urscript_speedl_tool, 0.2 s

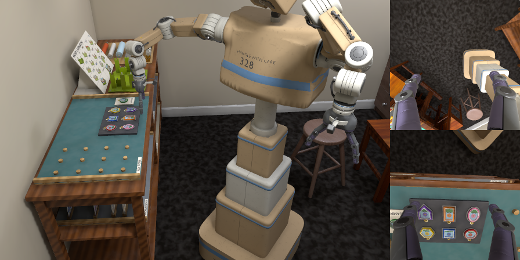R -289 949 1578, 0 100 0, 5 0 -100, 126, tips 0 -75 146, 0 74 147. L 413 685 847, 0 100 0, -80 0 60, 126, tips 0 75 146, 0 -74 147. Base. Camera 1070, -1 58 82, 100 1 0

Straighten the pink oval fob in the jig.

halt
